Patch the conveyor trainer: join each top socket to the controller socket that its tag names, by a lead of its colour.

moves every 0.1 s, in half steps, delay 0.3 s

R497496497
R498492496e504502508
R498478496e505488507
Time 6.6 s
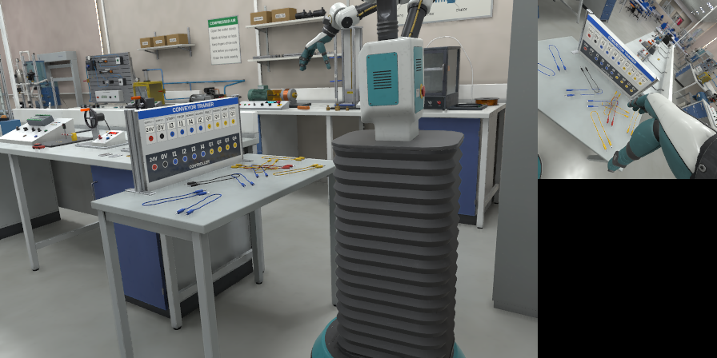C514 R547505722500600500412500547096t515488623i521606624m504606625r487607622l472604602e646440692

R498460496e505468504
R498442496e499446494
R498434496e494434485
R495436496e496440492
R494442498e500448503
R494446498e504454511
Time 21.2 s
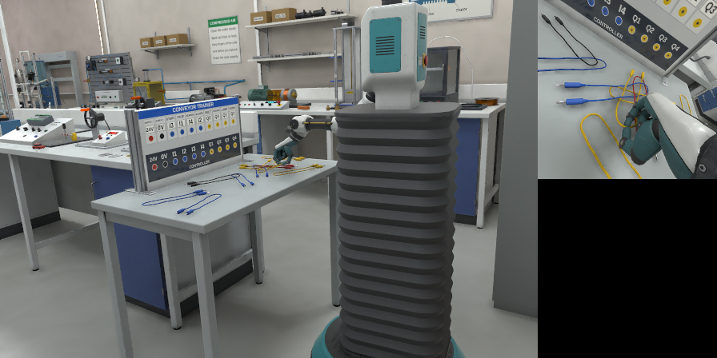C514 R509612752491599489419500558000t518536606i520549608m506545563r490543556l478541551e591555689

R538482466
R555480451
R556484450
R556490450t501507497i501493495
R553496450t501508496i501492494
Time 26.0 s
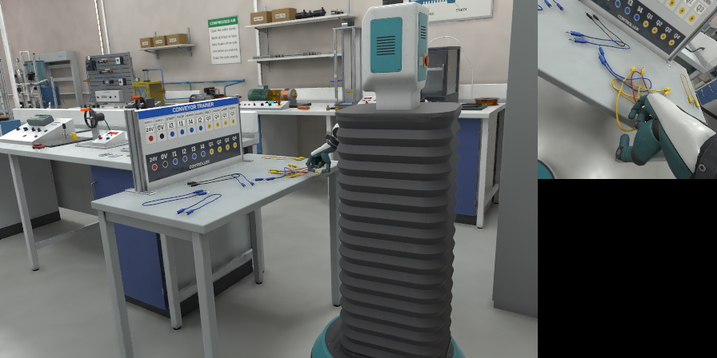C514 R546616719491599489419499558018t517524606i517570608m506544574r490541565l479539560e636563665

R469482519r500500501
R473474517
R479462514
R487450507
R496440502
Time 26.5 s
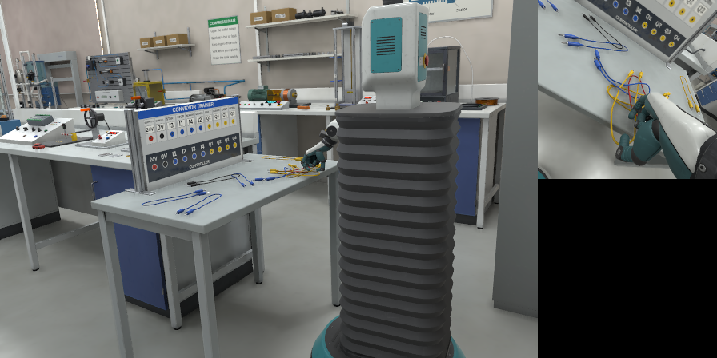C514 R541615723491599489419499558018t517524606i517570608m506544574r490540566l479539560e630564668

R503446497
R503466497
hold
hold
hold
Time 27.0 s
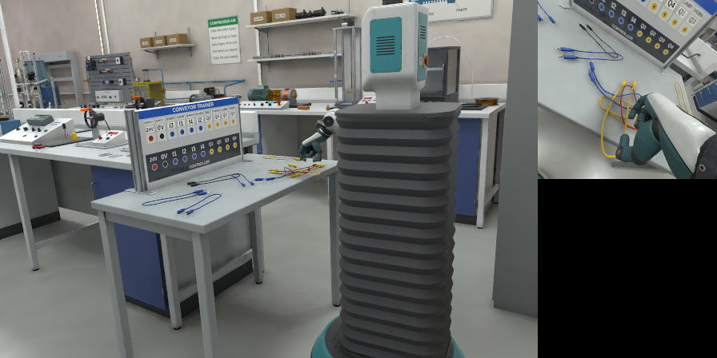C514 R538604725491599489419499558018t517524606i517570608m506544574r490541566l479539560e629563672

R498492499497508500500t501505500i501495500
R500486500497516500500
R500478500495526503500i500495500
R503474500495530503500t500502500i500497500
R506472502493536505500
R508472506495538506500t500502500
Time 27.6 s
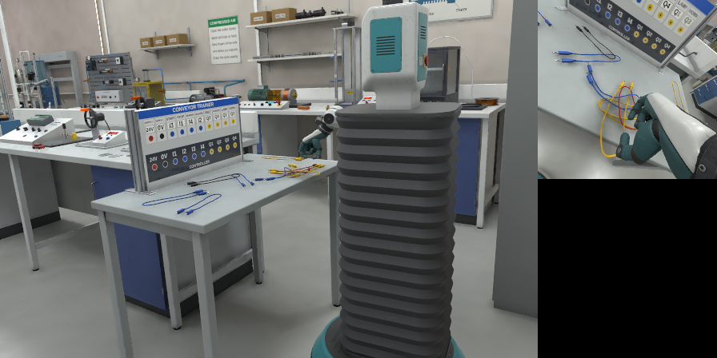C514 R539601725491599488421500562013t517527606i518566608m506544574r490541566l479539560e629563671

R511478509496538505500t500503498i501495498m500500499r500500499l500500499
R513486513496536502500t500501500i500499500m500500501r500499500l500499500
R512494510497530500500i500501500
R510498510497524500500m500500501
hold
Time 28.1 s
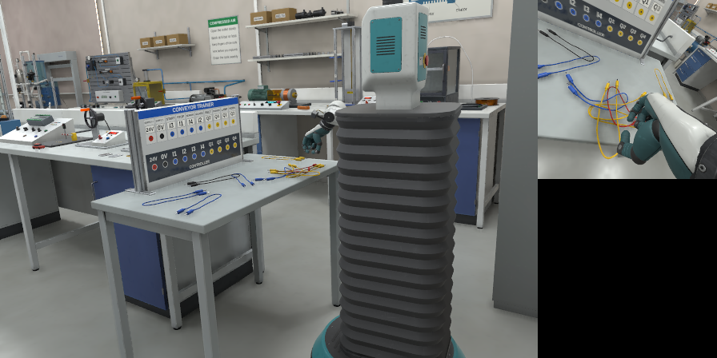C514 R540596726483598487442500581008t517530606i518563608m506544574r490541566l479539560e628564668

Rr500501500
hold
R498498499500500500500
hold
hold
B502503504
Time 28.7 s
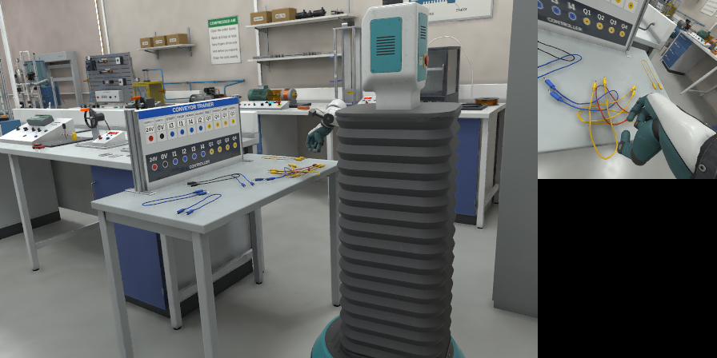C514 R542595728480597488456502590008t517530606i518564608m506544575r490540566l479539560e628564667

B508513514
B516527528
B523540541
B527548549
B528550551
B525545546
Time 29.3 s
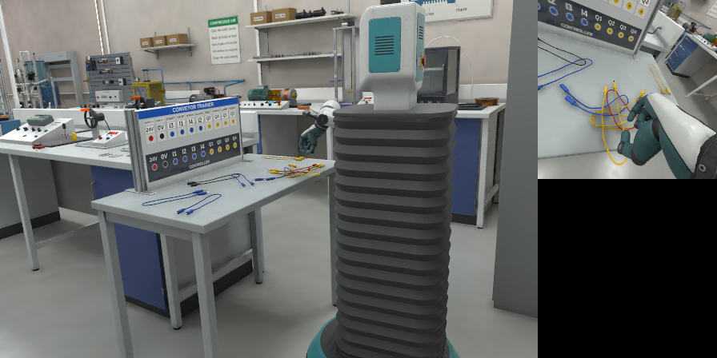C514 R531595722480597487451502587008t517530606i518564608m506544575r490540566l479539560e620564665

B520536538
B512522524
hold
hold
hold
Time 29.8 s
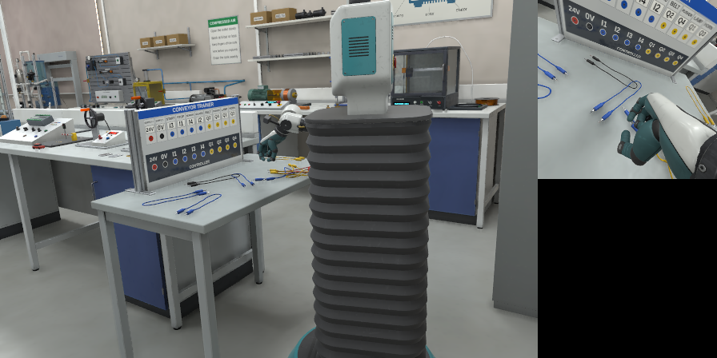C514 R491595694484597485438502578008t517530606i518564608m506544575r490540566l479539560e590564654

hold
hold
hold
hold
hold
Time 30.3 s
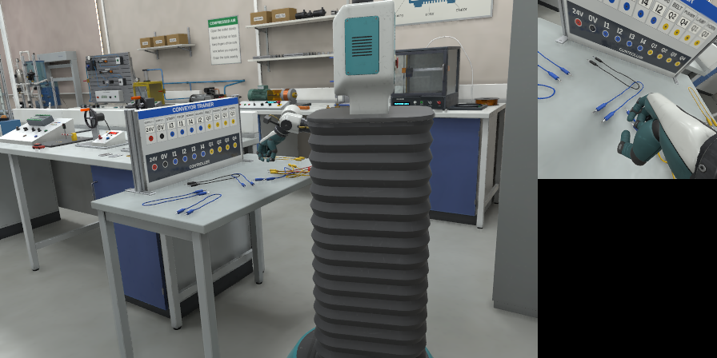C514 R491596694483597484437502578008t517530606i518564608m506544575r490540566l479539560e588564653

hold
hold
hold
R498498506500506500500
R497498516500514500500
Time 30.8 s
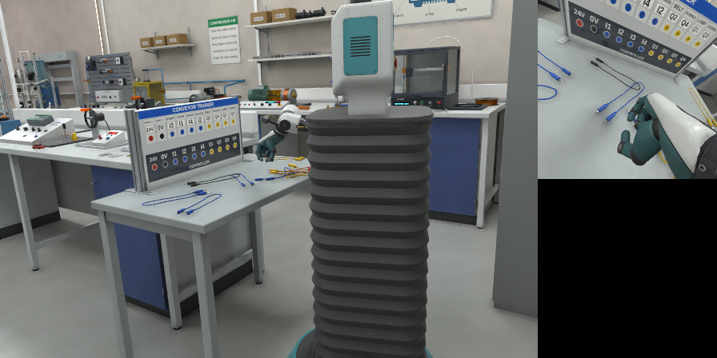C514 R490595693483597484437502578008t517530606i518564608m506544575r490540566l479539560e588564652

R496500530502522501500
R494502539502528501500
R492506545502534501500
R492510548502536501500
R490514548502538501500
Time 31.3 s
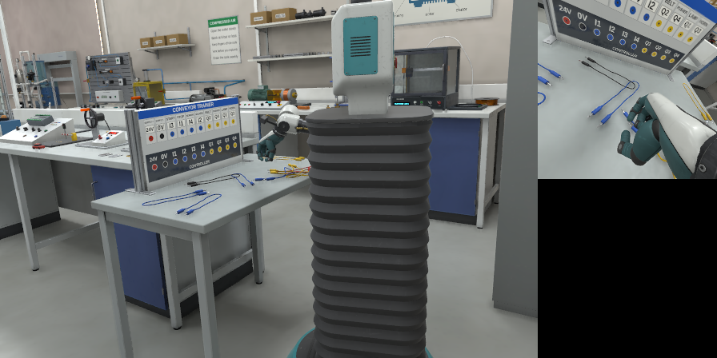C514 R490596697481597486445501584008t517530606i518564608m506544575r490540566l479539560e587564653

R491520547503536503500
R488524544502536504500
R484528539502532504500
R484534526500524503500
R488540511500516500500
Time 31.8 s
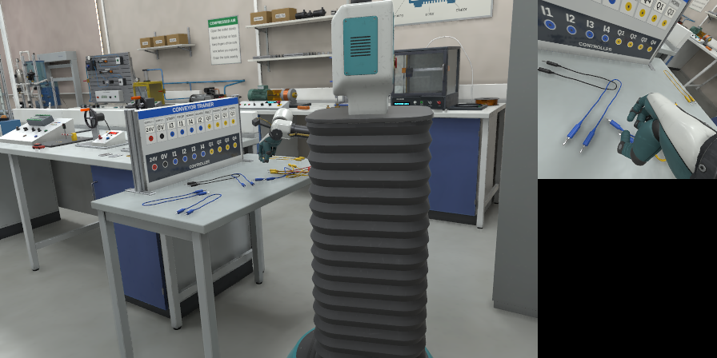C514 R488599709477597493472500596008t517530606i518564608m506544575r490540566l479539560e580564656

R496530502
hold
hold
hold
hold
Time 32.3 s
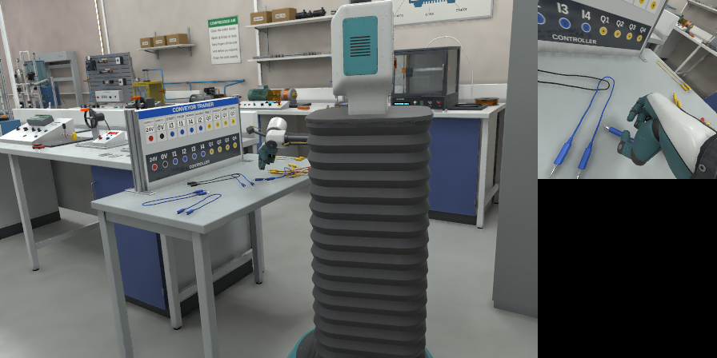C514 R485607714475597497487500599008t517530606i518564608m506544575r490540566l479539560e574564656

R493512497
R487526494
R482540493500502500500
R484542495
R487540497
R493536497
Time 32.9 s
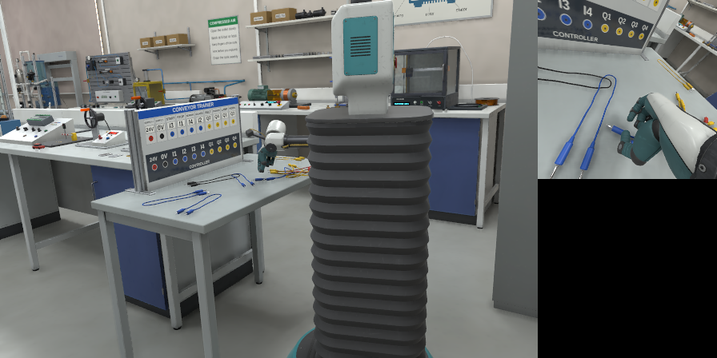C514 R484611714475597497487500599008t517530606i518564608m506544575r490540566l479539560e573564655

R494526498
R497518497
hold
R500504497
hold
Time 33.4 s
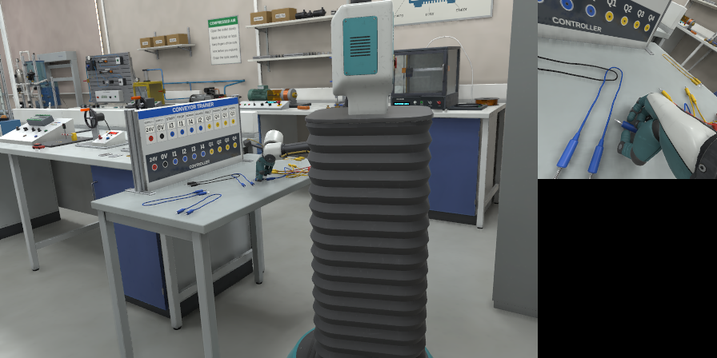C514 R481620713475597497487500599008t517530606i518564608m506544575r490540566l479539560e568564653

hold
Rt500504501i500495501
hold
Ri500495500
Rt500502500i501495500
Rt500502500i501495500
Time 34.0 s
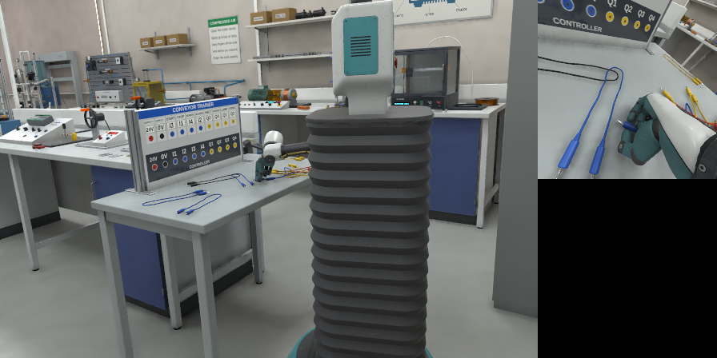C514 R481620713474597497487500599005t517532606i518562608m506544575r490540566l479539560e568564653

Rt500499499i500498499
Rt501504497i501495496m500500497r500500498l500501498
Rt501509495i501491494r500500497l501500497
R503502497t501511495i502491495m500500497l501500497
Rt501511496i502490496m500500497r500500497l501501497
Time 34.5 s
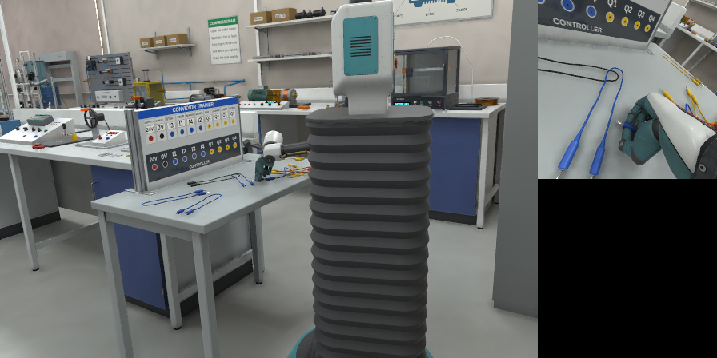C514 R481620713474597497487499599002t517534606i519557608m506544574r490540566l479539560e568564653

Rm500500497r500500497l501500497
Rm500500497l500500498
Ri501490495m500500497r500500497l500500498
hold
Rm500500497r500501497l500501498
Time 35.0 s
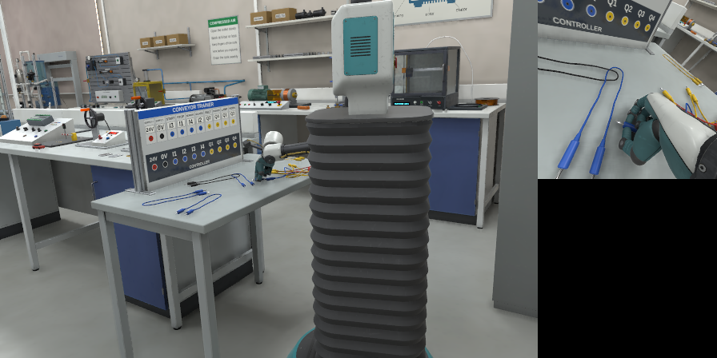C514 R481620713474597497487500599000t518536605i520556607m506544569r490540561l479539555e568564653

hold
Rm500500497l500501498
Rm500501498r499501498
R503492500
R502476504
R496460520500504500500t502509496i501491496m500501499r500502499l500501499
R487454541500506500500t501505498i500495498
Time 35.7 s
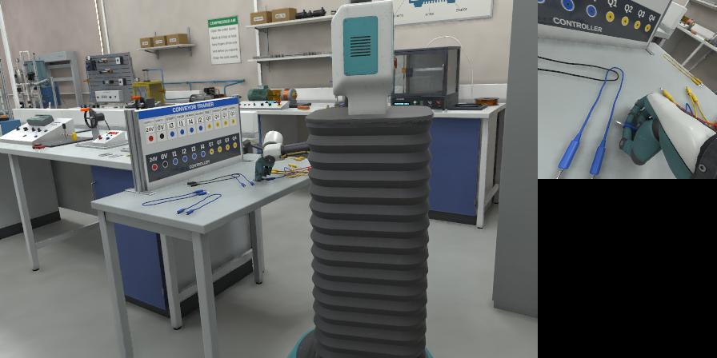C514 R481620713474597497487500599000t517536605i519556607m506544564r490541557l479541551e568564653

R481460559500510500500t501504499i500496498
R479468568500512500500t501504498
R476472571500514500500i501495497
R476474571500516500500
R476476571500516500500
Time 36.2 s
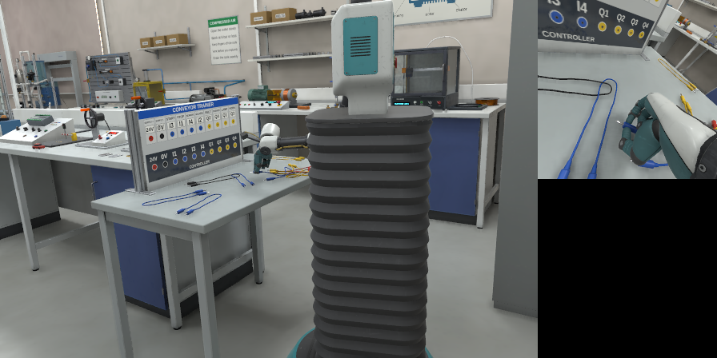C514 R479613722474597498492500600001t518535606i518557608m506546563r490543556l478542550e565563658

R476478571501516498500
R478478572501516498500
R482476573500516500500
R488474572502514501500
R494472575502512501500
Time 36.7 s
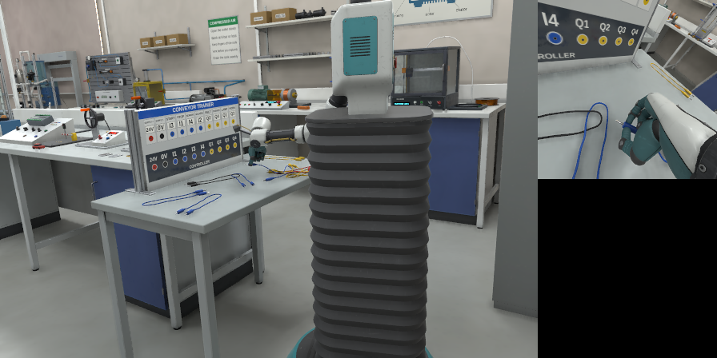C514 R473608739474597501505500600001t518535606i518557608m506546563r490543556l478542550e554557668

R498470573502512501500
R503464572500510500500
R507458565501508498500
R514448563
R519444553
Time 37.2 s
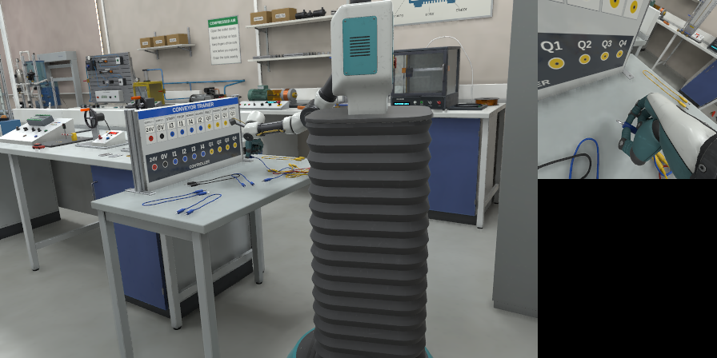C514 R470602757474597504516500599001t518535606i518557608m506546563r490543556l478542550e542547678

R524436547502502501500
R524438537
R521444528500500500500
R516458518
hold
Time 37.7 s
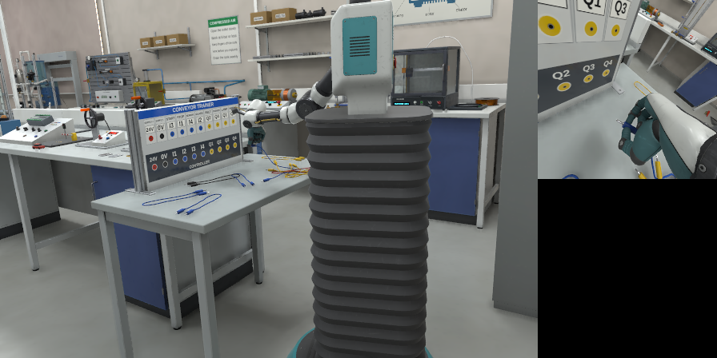C514 R474591771475597505519500598001t518535606i518557608m506546563r490543556l478542550e539540686

hold
hold
hold
hold
R504494495
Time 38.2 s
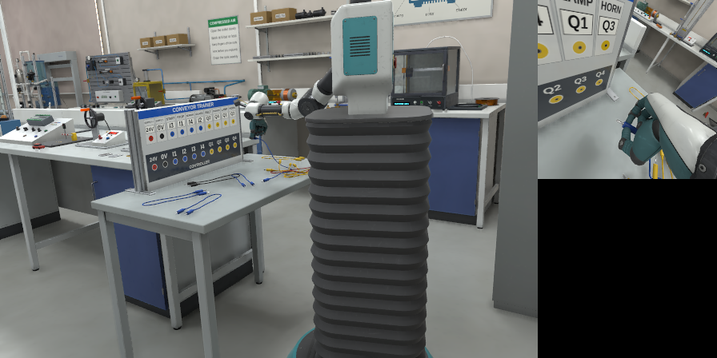C514 R476585775475597505518500598001t518535606i518557608m506546563r490543556l478542550e541538690

R505494497
hold
hold
Rt500504499i501495497
hold
hold
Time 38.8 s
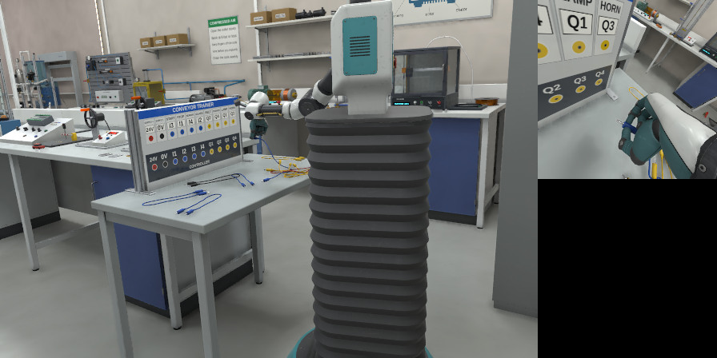C514 R476585775475597505519500598001t518535606i518557608m506546563r490543556l478542550e542538690

hold
R502496494 B500499501
B499498502
R505496494 B499496503
R507496495500502500500 B498495503
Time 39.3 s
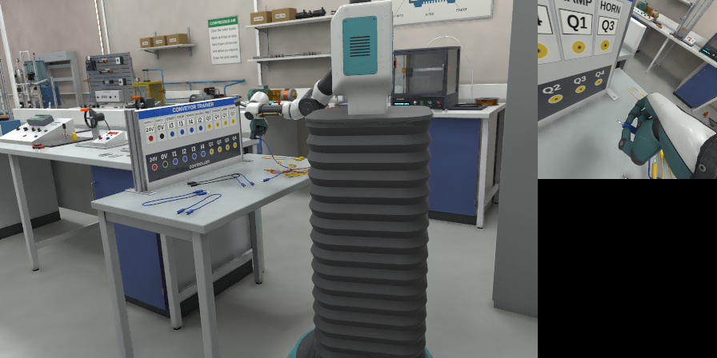C514 R476585775475597505519500598001t518535606i519557608m506546563r490543556l478542550e542538690

R508496493 B498494503
R506496492 B498494504
R506494489500502500500 B498493505
R506494489 B497492506
R507496488500504500500 B497491507
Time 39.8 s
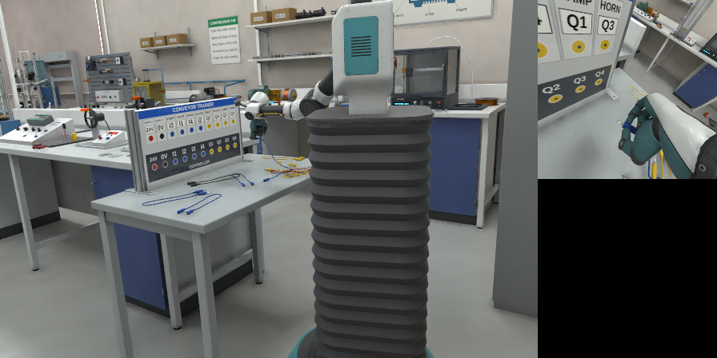C514 R477585775475597505518500598001t518535606i519557608m506546563r490543556l478542550e543539691

R509496489 B497490507
R509496489500504500500 B497489508
R508496486500504500500 B496489508
R508496486500504500500 B496488509
R511496483500504500500 B496487509
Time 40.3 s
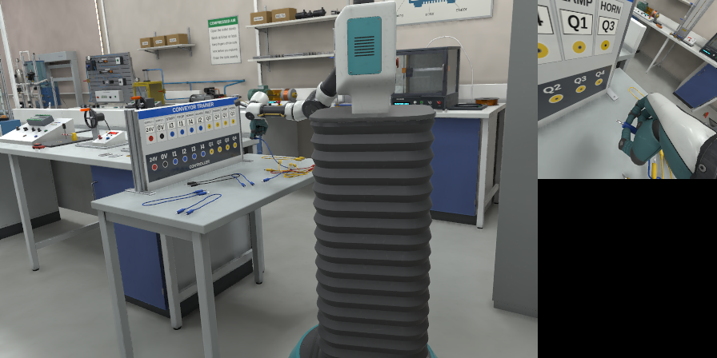C514 R476585775475597505518500598001t518535606i519557608m506546563r490543556l478542550e545541694

R510494485500504500500 B496486510
R510496485500504500500 B495486510
R510496485500504500500 B495486510
R514496483500504500500 B495485510
R512494482500504500500 B495484511
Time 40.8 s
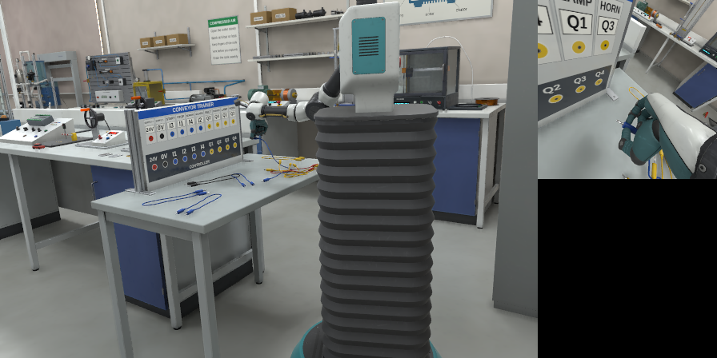C514 R476584775475597505518500598001t518535606i519557608m506546563r490543556l478542550e549543698

R512496482500506500500 B495484512
R511496483 B495484512
R512496482500506500500 B494483512
R513496484500506500500 B494483512
R514496483500506500500 B494483512
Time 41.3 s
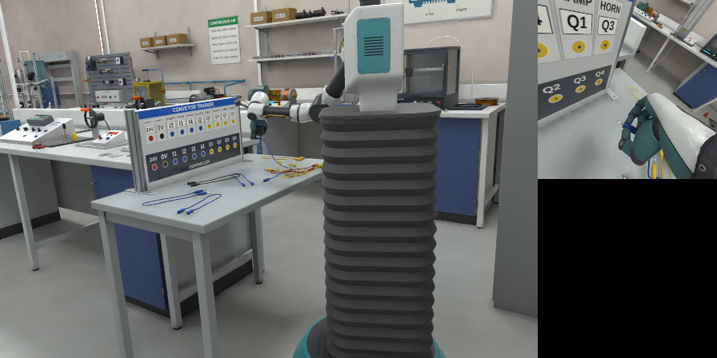C514 R476584775475597505518500598001t518535606i519557608m506546563r490543556l478542550e552545703

R512496482500504500500 B495483512
R511496480500504500500 B495483512
R512496482500506500500 B495483512
R512496482500506500500 B494483513
R514496483500506500500 B494483513
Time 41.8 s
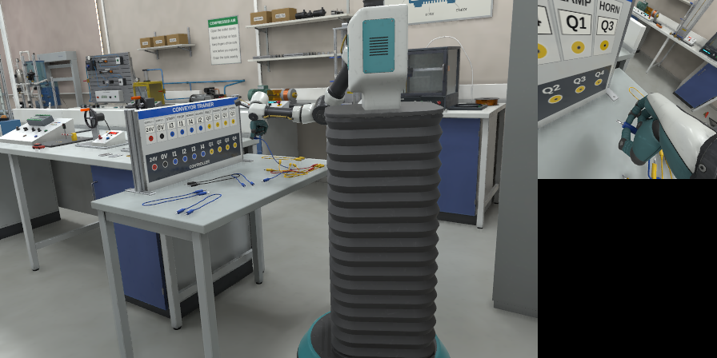C514 R477585775475597505518500598001t518535606i519557608m506546563r490543556l478542550e556547709

R512496482500504500500 B494483512
R512496482500504500500 B495483511
R511496483500504500500 B495484511
R511496483500506500500 B495484512
R511496483500506500500 B495485511
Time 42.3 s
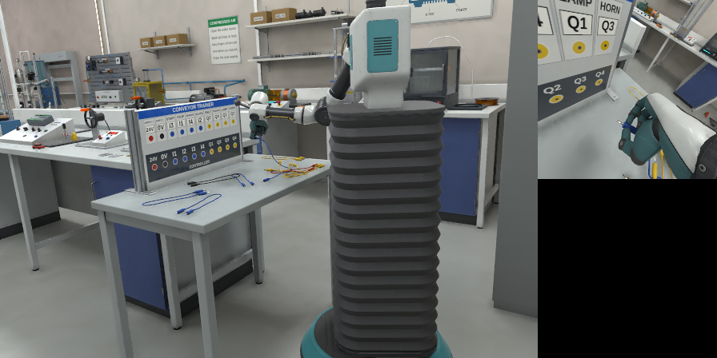C514 R476584775474597505518500598001t518535606i519557608m506546563r490543556l478542550e558549715

R509496482500504500500 B495485511
R510496485500504500500 B495485510
R511496486501504498500 B495485510
R511496486500504500500 B496487510
R510496485500504500500 B496487510
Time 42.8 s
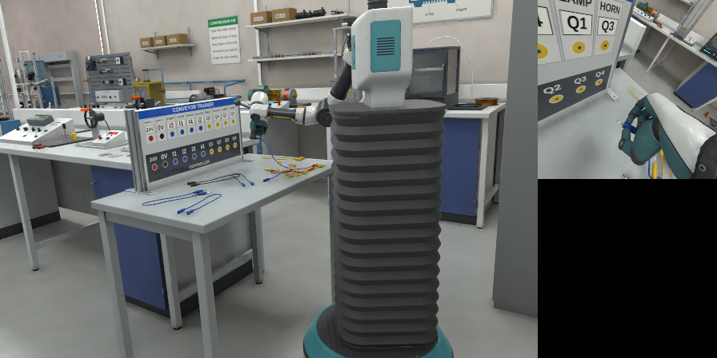C514 R476584774474597505518500598001t518535606i519557608m506546563r490543556l478542550e560551720

R507496485500504500500 B496488509
R507496488500504500500 B496489508
R509498489500504500500 B497490507
R509496489 B497490507
R506496489500502500500 B497491506
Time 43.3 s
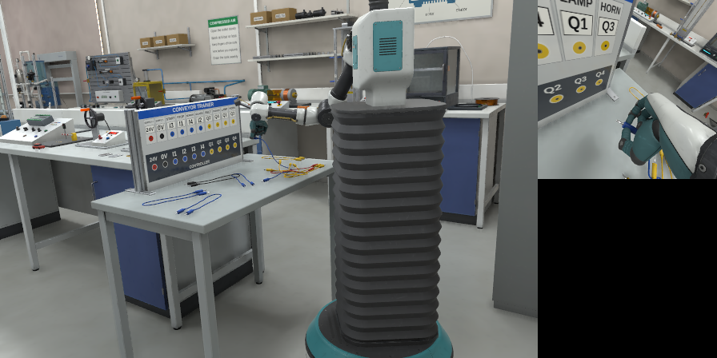C514 R476584774475597505518500598001t518535606i519557608m506546563r490543556l478542550e561553724

R506496492500502500500 B497492506
R506496492 B498493505
R506496492500502500500 B498494504
R503496493 B498495503
R503496493500502500500 B499496503
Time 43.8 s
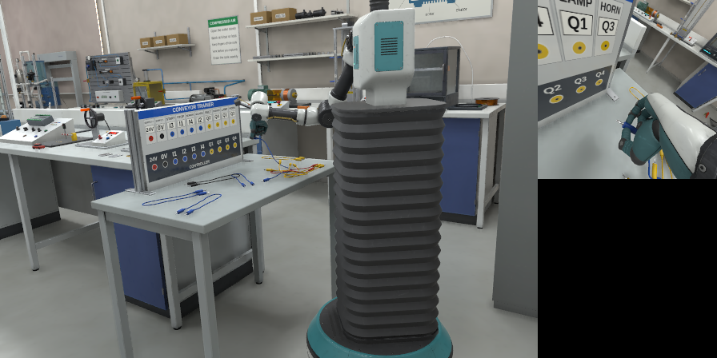C514 R476584775474597504518500598001t518535606i519557608m506546563r490543556l478542550e561553728

Rt499505497 B499497503
B499498502
R503498497
hold
hold
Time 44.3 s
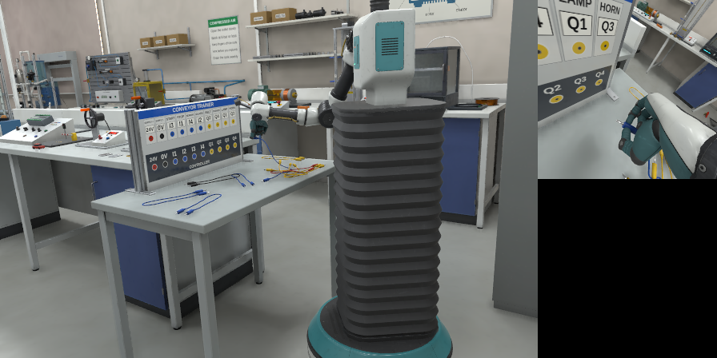C514 R476584774474597505518500598001t518535606i519557608m506546563r490543556l478542550e562554729

hold
hold
R513498513500506500500
R526498529500514500500
R540498545500522500500t501504498
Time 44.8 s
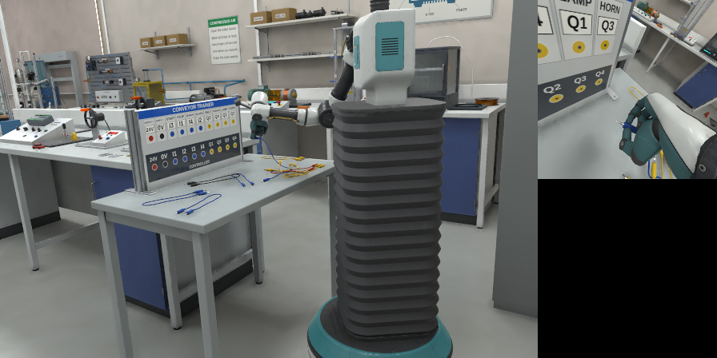C514 R476584774474597504518500598001t517535605i519557608m506546563r490543556l478542550e562554729

R549500555501526498500
R554502557501530498500
R557504554501532498500
R561504549500532500500
R563508546500534500500
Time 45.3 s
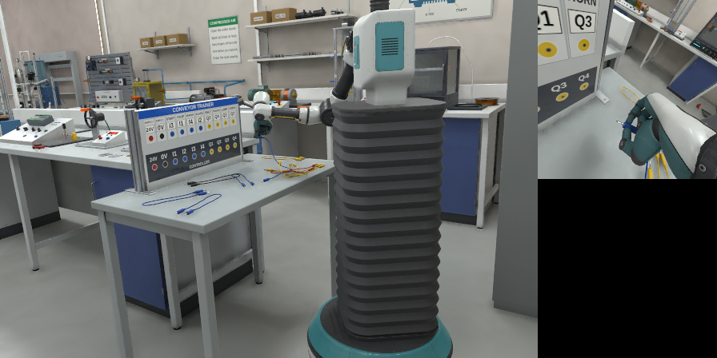C514 R482585782475597507530500595001t517535605i519557608m506546563r490543556l478542550e565552735

R564512544500536500500
R564520541501538498500
R560530538501538498500
R552540534500538500500
R540552533500538500500
